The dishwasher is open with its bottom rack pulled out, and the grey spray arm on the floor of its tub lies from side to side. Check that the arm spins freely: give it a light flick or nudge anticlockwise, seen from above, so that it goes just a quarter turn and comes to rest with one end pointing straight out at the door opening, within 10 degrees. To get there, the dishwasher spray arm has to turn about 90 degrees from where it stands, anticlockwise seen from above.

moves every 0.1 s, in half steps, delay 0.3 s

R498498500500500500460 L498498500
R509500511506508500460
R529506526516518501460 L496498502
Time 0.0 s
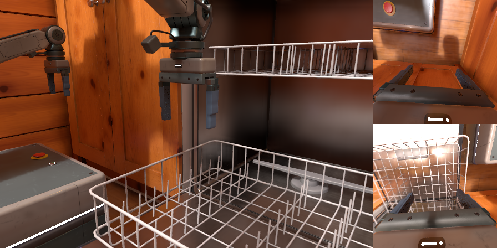C513 R501531386500600500424500564110e469453305 L377531510500600500424500565110e320500444

R554512547528532502460 L494498506
R575520564538546502460 L489498509
R590522577546556503460 L483498513
R598524581550560503460 L479498517
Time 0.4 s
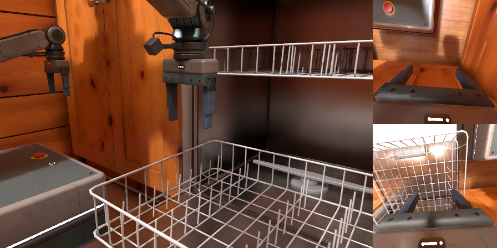C513 R503532388499600504427497568074e470453305 L377531510500600500424500565110e320500444

R602524584552562503460 L475498519
R604522584552562503474 L475498521
R606522584552564503500 L473500523
R608522584552564503500 L471500524
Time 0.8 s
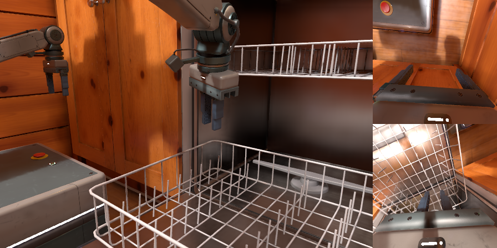C513 R517536400502596527449478583016e471457310 L374531512500600500424500565110e317500447

R608520584552564503500 L471500524
R608520582552564503500 L471498524
R608520580552564501500 L473498523
R608520578552564501500 L473498521
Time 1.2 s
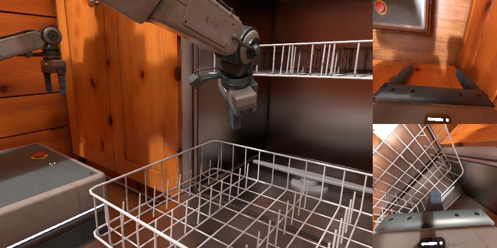C513 R533540413513586550479453586000e469467318 L370531516500600500424500565110e311499452

R610520576552564501500 L477498519
R610520576552564503500 L479498517
R600518570548558503500 L483498513
R587516559542552502500 L487498509
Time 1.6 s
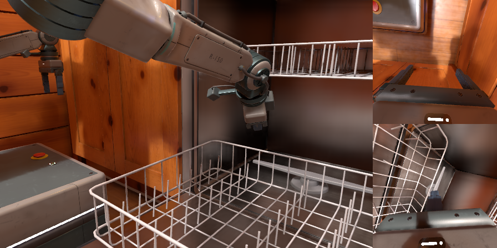C513 R550543425531570564508431572000e468477331 L366531519500600500424500565110e304497458

R562510541530538502500 L492498506
R537506524
hold
hold
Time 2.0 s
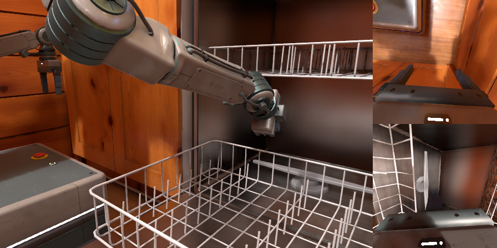C513 R566547436551554568527416546000e468485348 L364531521500600500424500565110e299496461

hold
hold
hold
hold
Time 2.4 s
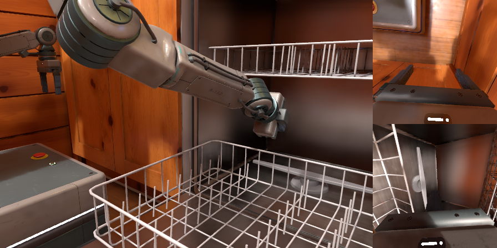C513 R569547438555550567531414540000e469486354 L363531522500600500424500565110e299496462

R498494500 L498498500
R498492500
hold
hold
R500496500
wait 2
